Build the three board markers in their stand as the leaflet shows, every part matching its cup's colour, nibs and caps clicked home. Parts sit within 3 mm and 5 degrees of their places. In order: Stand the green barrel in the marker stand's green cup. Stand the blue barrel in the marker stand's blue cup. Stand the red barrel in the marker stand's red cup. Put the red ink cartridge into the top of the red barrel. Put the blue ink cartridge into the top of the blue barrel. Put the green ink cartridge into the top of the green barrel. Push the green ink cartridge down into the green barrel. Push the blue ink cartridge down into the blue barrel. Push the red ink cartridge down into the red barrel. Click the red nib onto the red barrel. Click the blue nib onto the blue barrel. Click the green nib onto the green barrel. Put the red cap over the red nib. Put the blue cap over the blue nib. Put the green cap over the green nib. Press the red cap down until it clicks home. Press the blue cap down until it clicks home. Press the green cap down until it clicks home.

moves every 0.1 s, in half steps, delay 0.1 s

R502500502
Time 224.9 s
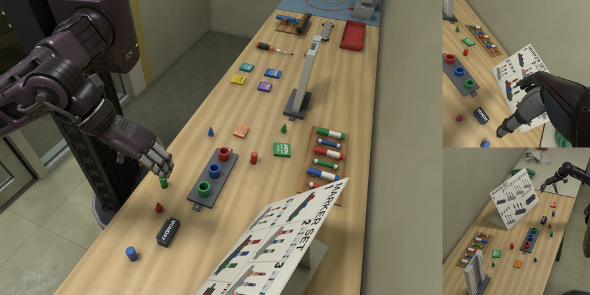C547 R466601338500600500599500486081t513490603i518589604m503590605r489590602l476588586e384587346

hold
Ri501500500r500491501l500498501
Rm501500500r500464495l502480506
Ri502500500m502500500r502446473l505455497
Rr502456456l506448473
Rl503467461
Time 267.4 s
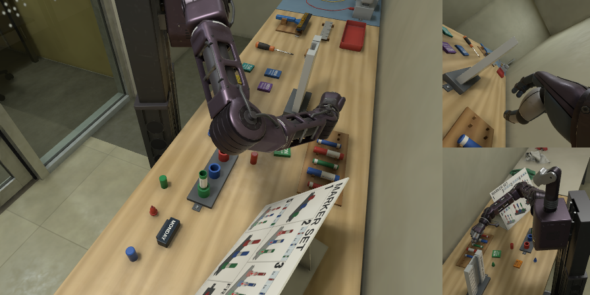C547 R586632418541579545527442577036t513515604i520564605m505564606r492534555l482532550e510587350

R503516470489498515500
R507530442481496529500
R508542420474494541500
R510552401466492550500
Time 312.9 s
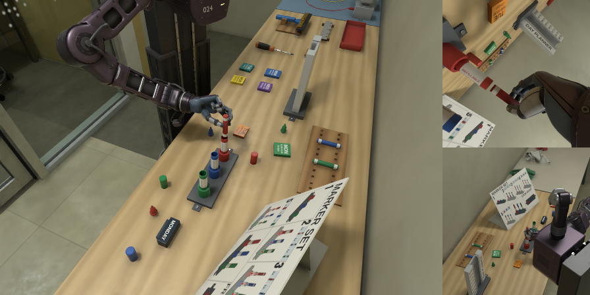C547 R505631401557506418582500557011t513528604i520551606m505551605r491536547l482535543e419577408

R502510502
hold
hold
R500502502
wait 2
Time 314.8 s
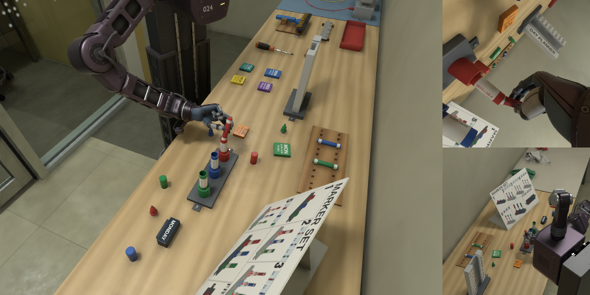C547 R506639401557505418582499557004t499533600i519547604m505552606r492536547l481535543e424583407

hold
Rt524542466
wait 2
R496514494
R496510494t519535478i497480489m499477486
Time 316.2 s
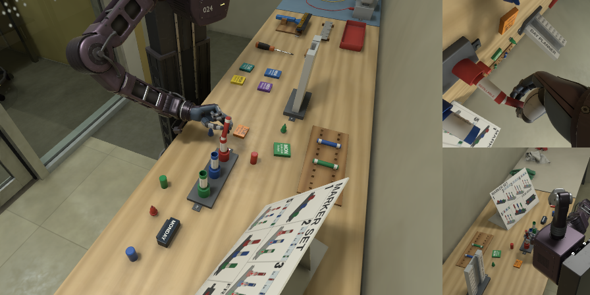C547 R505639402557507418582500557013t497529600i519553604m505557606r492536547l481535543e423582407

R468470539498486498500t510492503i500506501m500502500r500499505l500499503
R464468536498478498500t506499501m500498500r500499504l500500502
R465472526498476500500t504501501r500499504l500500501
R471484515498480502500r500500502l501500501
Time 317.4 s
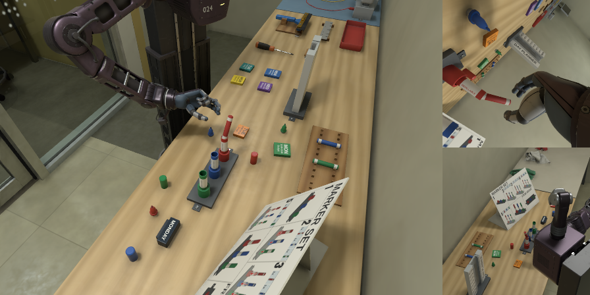C547 R495631411570506429571500570037t512515604i519565606m505564605r492534556l482533549e412572411

hold
hold
hold
hold
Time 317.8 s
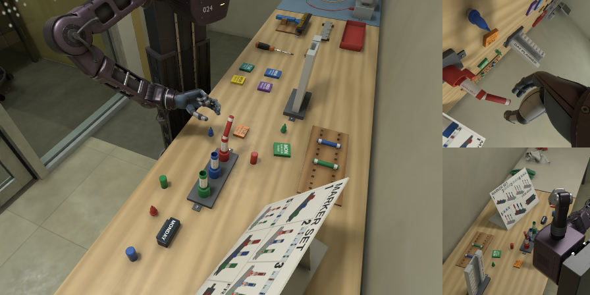C547 R495631411570506429571500570037t512515604i519565606m505564605r492534556l482533550e412572411

hold
hold
hold
hold
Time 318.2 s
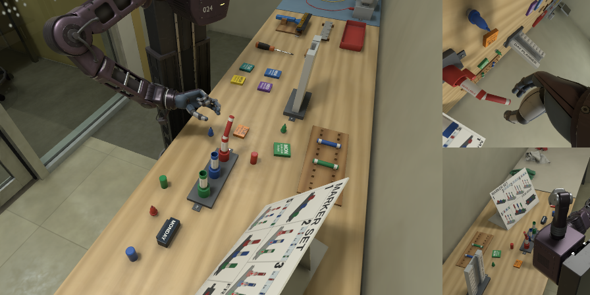C547 R495631411570506429571500570037t512515604i519565606m505564605r492534556l482533550e412572411

hold
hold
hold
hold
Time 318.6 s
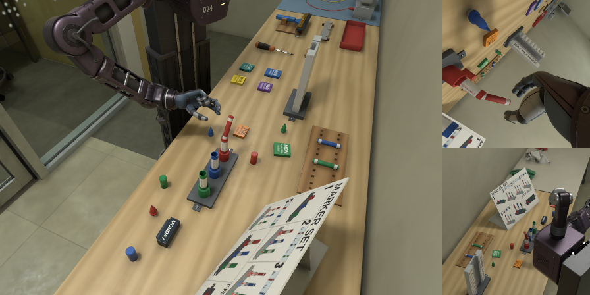C547 R495631411570506429571500570037t512515604i519565606m505564605r492534556l482533550e412572411

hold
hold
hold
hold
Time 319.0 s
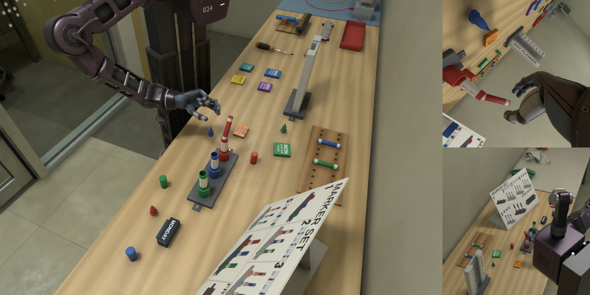C547 R495631411570506429571500570037t512515604i519565606m505564605r492534556l482533550e412572411

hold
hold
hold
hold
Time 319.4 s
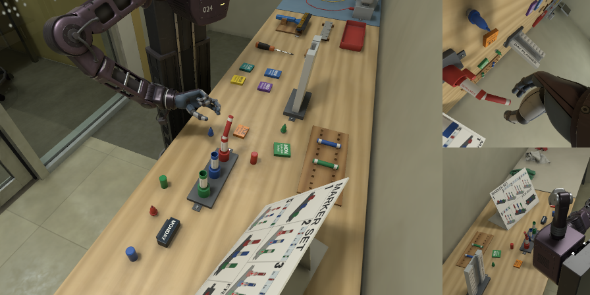C547 R495631411570506429571500570037t512515604i519565606m505564605r492534556l482533550e412572411

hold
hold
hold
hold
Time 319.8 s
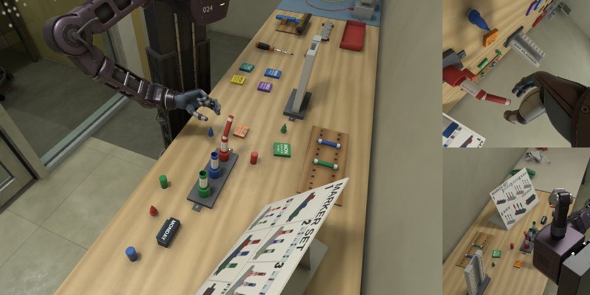C547 R495631411570506429571500570037t512515604i519565606m505564605r492534556l482533550e412572411

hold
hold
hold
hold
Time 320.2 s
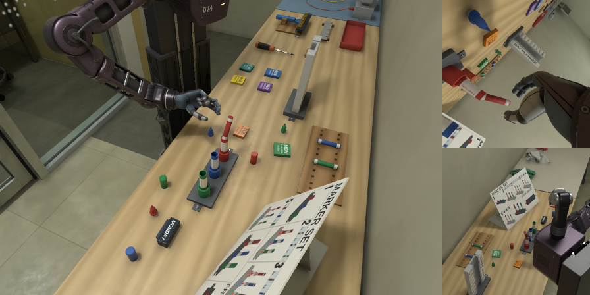C547 R495631411570506429571500570037t512515604i519565606m505564605r492534556l482533550e412572411

R506500502496500504500t500501500i501499500
R512502499490500508500t501506499i500496499m500497499r500500499
R522504495483500515500t500504500i500495499m500496500r500501500
R530506493477500521500t500503500i500497500m500499500r500500499
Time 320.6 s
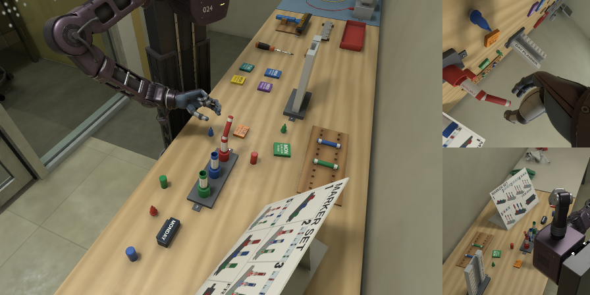C547 R496631411570506429571504570035t512516604i520563606m505564605r492534555l482533550e412572411

R534506493473500525500i500498500m500498500r500500501
R536506492473500525500t500503500m500499500r500499500
R532506491477500521500t500499500
R530504489485500515500t500503499i500498500m500499500r500500499
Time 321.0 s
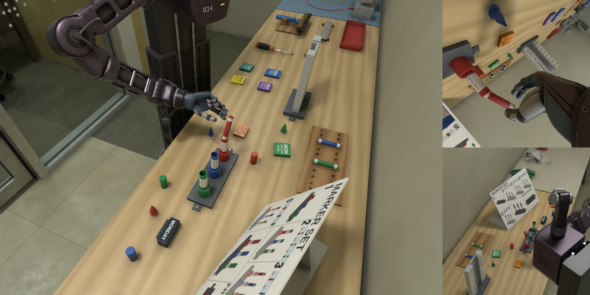C547 R502633409569504428569526567028t513520604i520560605m505561605r492534555l482533550e414573410

R525502485492500508500t500499500i501500500r500501500
R521502483t500504500i500496500m500496500
R517500485i500496500r500500501
R512500491i500496500m500496500
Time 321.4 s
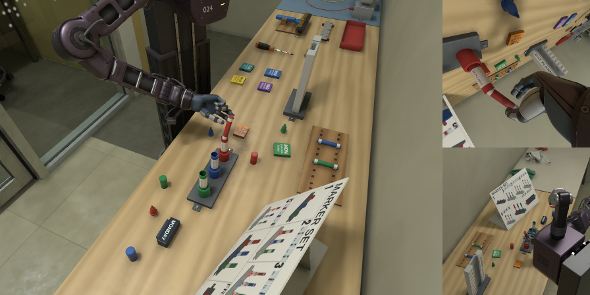C547 R506634406569504428567535565025t513521604i520558605m505559605r492534555l482533550e417574408

R506500496t500503500i500496500m500496500
Rt500503500i500496500m500496500
Rt500503500i500496500m500496500
Rt500503500i500496500m500496500
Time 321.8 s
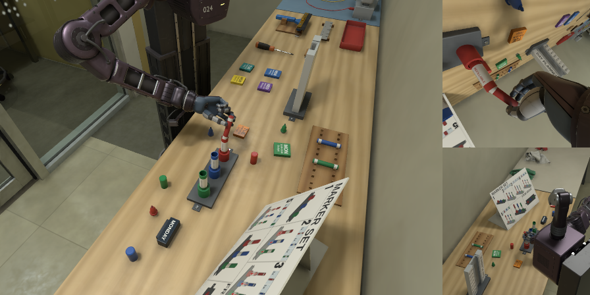C547 R508634405569504428567535565016t513525604i520553605m505554605r492534556l482533550e418575408

Rt500501500i500495500m500496500
R500498500502500498500t500499500i500501500m500496500
R498498500508500496500t500504499i499499499m500500499r500500499
R496498496514500491500t501510497i499497498m500499498r500500498l501500499
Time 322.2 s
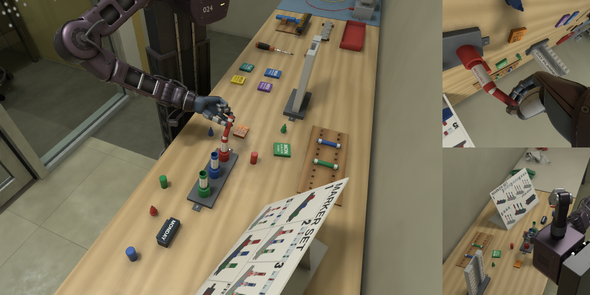C547 R508634404569504428567534566013t513525605i520550606m505550605r492534556l482533550e418575408

R492496494521500487500t501514496i499494498m500497498r500500497l501500498
R492496492527500483500
R490494490529500483500t501510497m500495498r500500498l501500498
R492496492527500483500r500500498l500500498
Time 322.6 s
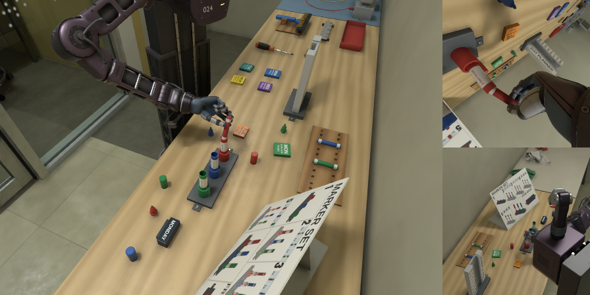C547 R506633403569508428569520569011t513528604i520550605m505552605r492534553l482533548e416574408

R494498492523500485500r500500498
R496504496516500489500t502510497r500500498l500500498
R498508498508500496500
R500510500r500500498l500501498
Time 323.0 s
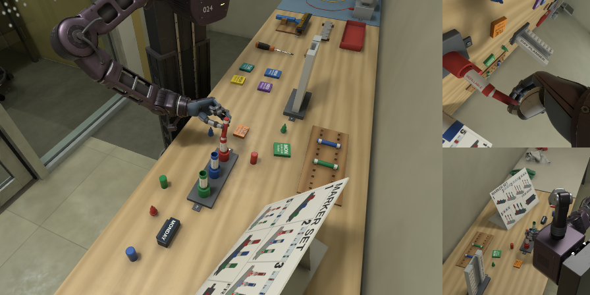C547 R505633402570512430570502571011t512528604i520550605m505552605r492533551l482533546e416574409

R500512500
hold
Rt504509498m500494498r500501498l500501499
Rt500500501i500499500m500497499r500501499
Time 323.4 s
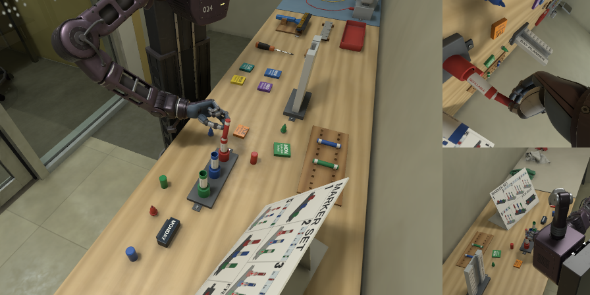C547 R504635402570512430570501571002t513533602i519546604m505550604r492533549l482534544e417574408

Rt500499501i500501501m500498500r499502500
Rl500500501
Rt500501500i500499500m500498500r500501501
Rr500500501
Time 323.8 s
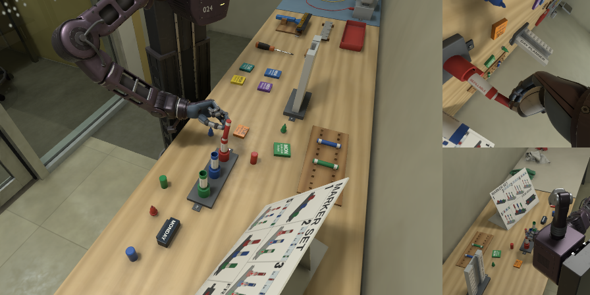C547 R504635402570512430570501571001t513534603i519546604m505548604r491535549l482535544e417575408

Rt500500499i501500500m500499500r500500501l500500501
Rt500493501i501507501m500505501r500499502l501498502
Rt499485502i501514501m500512501r500499504l500499503
Rt499484502i500514501m500513501r500500503l500499505
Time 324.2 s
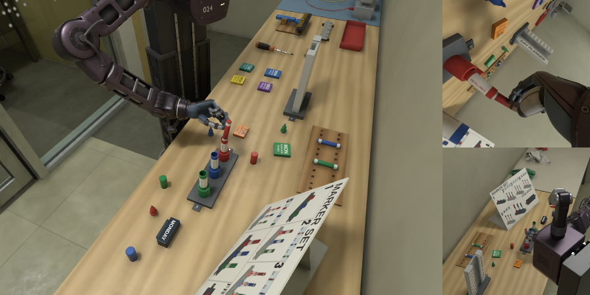C547 R504635401570512430570501571002t513533603i520547605m505548604r492535550l482534545e417575408

Ri500510500r500500503
Rl501499502
Rr500500502l501500501
Rr500500501
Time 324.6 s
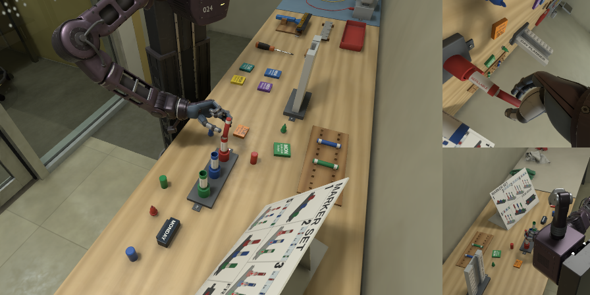C547 R504635401570512430570501571030t512518605i520561605m505561605r492534554l482533550e417575408

hold
Rr500499501
R500500502
R500500504
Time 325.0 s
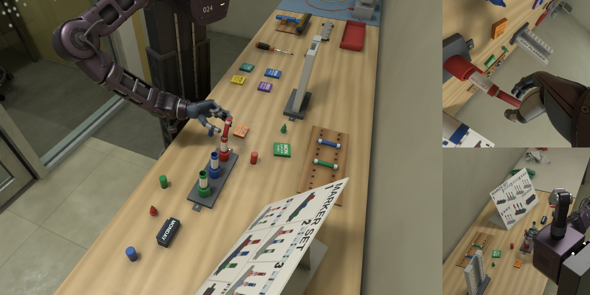C547 R504635401570512430570501571031t512517605i520562605m505561605r492534555l482533550e417575408

hold
R500500504
R496498504
R494496508
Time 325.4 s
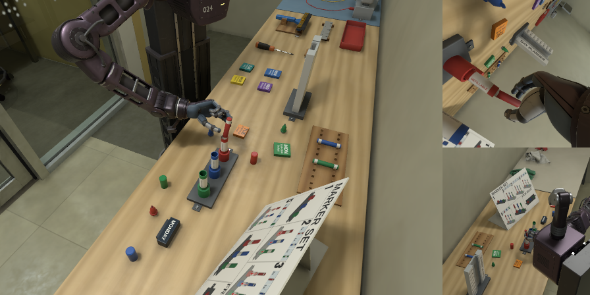C547 R504635402570512430570501571032t512517605i520562605m505561605r492534556l482533550e417575409

R489492515
R481486523
R475482525
R479484525
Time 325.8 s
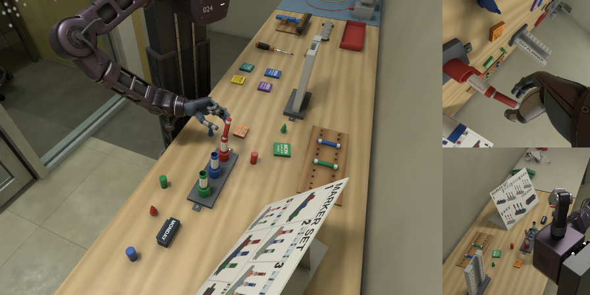C547 R502633404570512430570501571032t512517605i520562605m505561605r492534556l482533550e414573410

R487490517
hold
R500498502
hold
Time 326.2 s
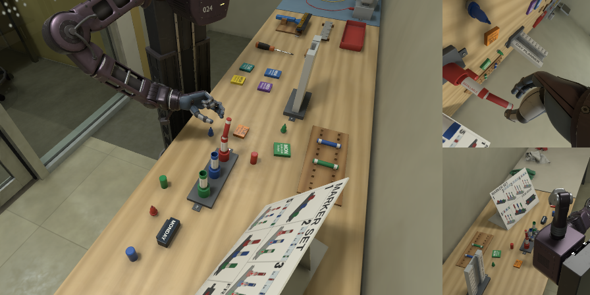C547 R498631407570512430570501571032t512517605i520562605m505561605r492533556l482533550e411571412

hold
R510492508504498502500
R523486515508496504500
R547482530520490509500
R570486547533484515500
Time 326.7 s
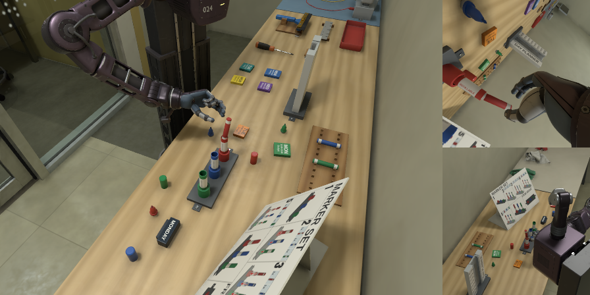C547 R500630409571515431570500572032t512517605i520562605m505561605r492533556l482533550e411571412

R591494564547480520500
R603500574555476524500
R609506575557474526500e594524452
R613508567557474528500
